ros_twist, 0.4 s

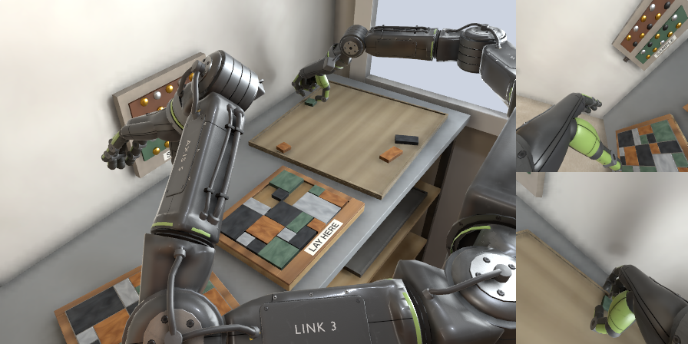R 638 -410 49, 5 2 -100, 100 6 5, 18, tips 17 24 107, 17 70 107, 6 43 74, -10 40 66, -21 40 60. L 513 258 275, 14 30 -94, -99 0 -15, 96, tips 15 12 123, 21 -106 124, 4 -106 125, -13 -107 122, -28 -104 102. Base. Camera 45 570 701, 50 -60 -63, -80 -60 -5

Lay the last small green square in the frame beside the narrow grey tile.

right_twist: {linear: {x: 0.045, y: -0.081, z: -0.059}, angular: {x: 0.00, y: 0.02, z: 0.01}}
right_gripper: {position: 0.018}
right_thumb: {thumb_x: 0.000, thumb_y: 0.000, thumb_z: 0.000}
right_index: {index_x: 0.000, index_y: 0.000, index_z: 0.000}
right_middle: {middle_x: 0.000, middle_y: 0.000, middle_z: 0.000}
right_ring: {ring_x: 0.000, ring_y: 0.000, ring_z: 0.000}
right_little: {little_x: 0.000, little_y: 0.000, little_z: 0.000}
left_twist: {linear: {x: 0.000, y: 0.000, z: 0.000}, angular: {x: 0.00, y: 0.00, z: 0.00}}
left_gripper: {position: 0.096}
left_thumb: {thumb_x: 0.000, thumb_y: 0.000, thumb_z: 0.000}
left_index: {index_x: 0.000, index_y: 0.000, index_z: 0.000}
left_middle: {middle_x: 0.000, middle_y: 0.000, middle_z: 0.000}
left_ring: {ring_x: 0.000, ring_y: 0.000, ring_z: 0.000}
left_little: {little_x: 0.000, little_y: 0.000, little_z: 0.000}
cmd_vel: {linear: {x: 0.000, y: 0.000}, angular: {z: 0.000}}
